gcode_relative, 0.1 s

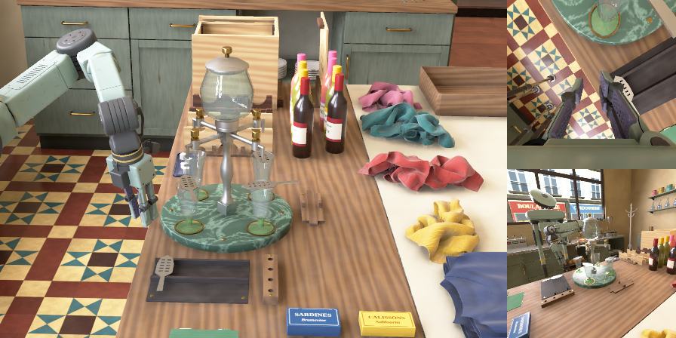R 586 2 107, 11 19 -97, 85 -53 -1, 27. Base. Camera 832 -1401 858, 0 91 -42, 100 1 2

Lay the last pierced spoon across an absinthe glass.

G91 G1 X7.3 Y-23.1 Z0.3 A0.5 B-0.3 C4.6 S27.5
